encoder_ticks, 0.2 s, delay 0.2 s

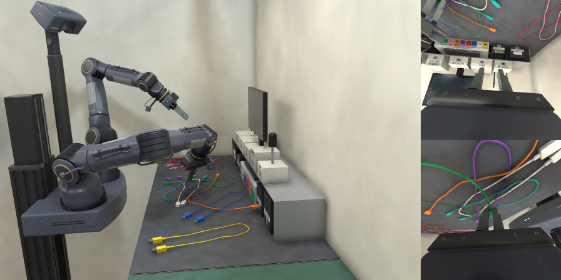R joints 22 67 63 87 -44 74 -77, 446 0 65, -33 42 -85, -79 -61 0, 9. L joints -35 -7 -9 118 -52 43 48, 446 178 291, 70 0 -71, 0 100 0, 30. Torso joints 454. Base. Camera 447 -1372 521, 7 97 -22, 100 -8 -4
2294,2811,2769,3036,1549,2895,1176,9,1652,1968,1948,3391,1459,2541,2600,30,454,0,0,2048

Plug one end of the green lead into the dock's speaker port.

2359,2738,2736,3100,1549,2712,1404,0,1653,1969,1947,3392,1457,2539,2602,30,455,0,0,2048
